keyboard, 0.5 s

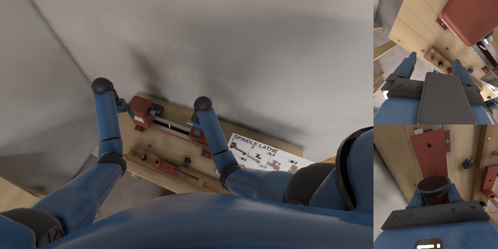R 70 769 414, 0 100 0, -38 0 -92, 46. L -336 689 442, 0 100 0, 99 0 14, 94. Base. Camera 1717, 0 87 50, 100 0 0

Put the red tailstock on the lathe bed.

R> f15 s1 e1 x10
